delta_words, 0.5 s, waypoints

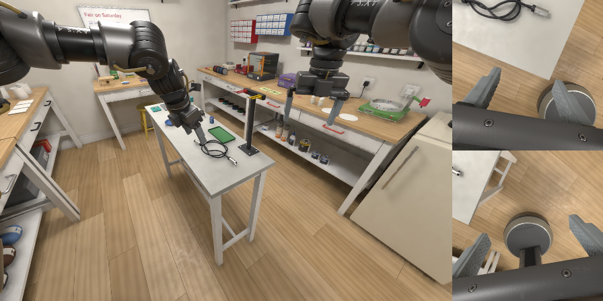R 235 208 437, 0 100 0, 98 0 -18, 110. L -106 296 491, 21 95 24, 70 2 -71, 73. Camera 519, 0 59 81, 100 0 0

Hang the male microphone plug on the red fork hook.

R right 0 L right 59 down 62 away 35 tipaway 12 cw 33 tipleft 7 close 27
